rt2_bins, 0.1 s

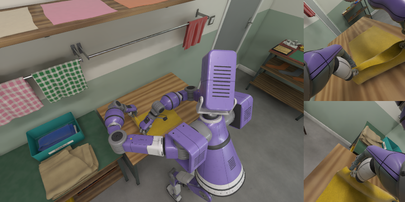R 361 193 100, 0 4 -100, 0 100 4, 0, tips 16 44 122, 23 57 126, 4 54 124, -12 50 121. L 532 191 102, 0 -7 -100, 0 100 -7, 0, tips 17 -46 122, 18 -60 126, 4 -53 124, -13 -51 122. Base. Camera -79 496 1052, 52 -41 -75, -60 -80 2

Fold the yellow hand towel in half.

0 128 121 134 130 128 128 255 128 128 128 128 128 128 128 128 128 128 128 128 128 121 134 130 129 128 255 128 128 128 128 128 128 128 128 128 128 128 128 128 128 128
